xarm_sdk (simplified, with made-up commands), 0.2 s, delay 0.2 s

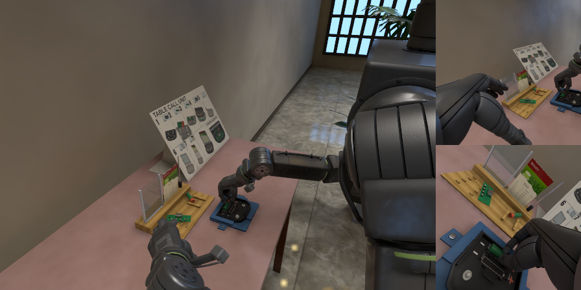R 435 -120 35, 0 1 -100, 100 8 0, 0, tips 13 32 104, 13 47 105, 6 37 62, -8 33 56, -18 32 50. L 378 197 182, 9 -61 -78, -86 34 -37, 81, tips 13 10 103, 18 -89 104, 3 -89 105, -11 -90 102, -24 -88 86. Base. Camera 121 520 630, 43 -77 -47, -88 -48 0
right.set_servo_cartesian([434.5, -119.9, 34.5, 180.0, -0.3, 94.6])
right.set_gripper_position(0)
right.move_thumb(12.5, 32.2, 104.4)
right.move_index(13.5, 47.3, 105.1)
right.move_middle(5.6, 36.5, 62.0)
right.move_ring(-8.3, 33.5, 55.6)
right.move_little(-17.7, 32.3, 50.0)
left.set_servo_cartesian([378.1, 196.8, 181.8, -155.0, -30.1, -124.9])
left.set_gripper_position(850)
left.move_thumb(12.6, 10.3, 103.3)
left.move_index(17.7, -89.0, 104.3)
left.move_middle(3.3, -89.5, 105.3)
left.move_ring(-10.5, -90.1, 102.1)
left.move_little(-23.7, -87.9, 85.7)
base.move(0.0, 0.0, 0.0)

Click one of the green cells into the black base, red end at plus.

right.set_servo_cartesian([432.8, -120.3, 25.6, 180.2, -0.2, 94.6])
right.move_thumb(13.5, 39.0, 102.4)
right.move_index(14.7, 41.5, 102.9)
right.move_middle(5.6, 36.6, 56.8)
right.move_ring(-8.2, 33.5, 51.6)
right.move_little(-17.9, 32.8, 47.2)
left.set_servo_cartesian([378.9, 196.7, 181.5, -155.1, -30.1, -124.9])
